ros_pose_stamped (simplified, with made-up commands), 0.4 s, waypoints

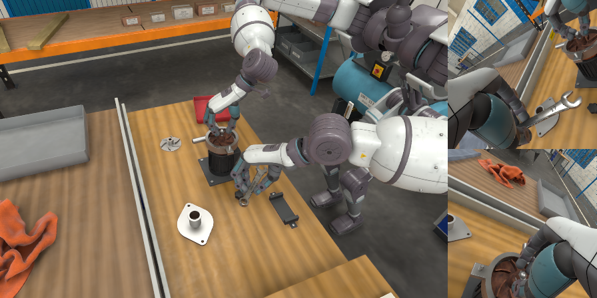R 788 3 899, 0 0 -100, 97 -24 0, 21, tips 21 37 153, 29 78 155, 6 78 155. L 817 300 942, 20 3 -98, -70 70 -13, 10, tips 21 -43 153, 29 -73 154, 6 -74 154. Base. Camera 1071 723 1528, -27 -68 -68, -93 36 2
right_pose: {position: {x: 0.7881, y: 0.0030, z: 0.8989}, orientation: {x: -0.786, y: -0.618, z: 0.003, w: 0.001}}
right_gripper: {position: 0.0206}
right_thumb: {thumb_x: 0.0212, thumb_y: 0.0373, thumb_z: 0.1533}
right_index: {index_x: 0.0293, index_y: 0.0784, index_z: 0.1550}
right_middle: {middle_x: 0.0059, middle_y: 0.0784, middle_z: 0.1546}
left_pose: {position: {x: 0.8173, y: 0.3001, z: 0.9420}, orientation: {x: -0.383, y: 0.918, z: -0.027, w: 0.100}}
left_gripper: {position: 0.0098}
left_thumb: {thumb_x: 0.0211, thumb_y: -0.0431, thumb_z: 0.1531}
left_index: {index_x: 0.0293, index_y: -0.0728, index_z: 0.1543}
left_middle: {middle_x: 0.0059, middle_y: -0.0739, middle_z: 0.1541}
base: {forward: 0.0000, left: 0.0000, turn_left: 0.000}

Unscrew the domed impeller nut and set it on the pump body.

right_pose: {position: {x: 0.7902, y: 0.0048, z: 0.8955}, orientation: {x: -0.952, y: -0.307, z: 0.002, w: -0.009}}
right_gripper: {position: 0.0205}
right_thumb: {thumb_x: 0.0214, thumb_y: 0.0370, thumb_z: 0.1533}
right_index: {index_x: 0.0293, index_y: 0.0783, index_z: 0.1550}
right_middle: {middle_x: 0.0059, middle_y: 0.0780, middle_z: 0.1538}
left_pose: {position: {x: 0.8174, y: 0.3001, z: 0.9424}, orientation: {x: -0.383, y: 0.918, z: -0.027, w: 0.100}}
left_gripper: {position: 0.0000}
left_thumb: {thumb_x: 0.0229, thumb_y: -0.0604, thumb_z: 0.1473}
left_index: {index_x: 0.0293, index_y: -0.0608, index_z: 0.1501}
left_middle: {middle_x: 0.0061, middle_y: -0.0689, middle_z: 0.1522}
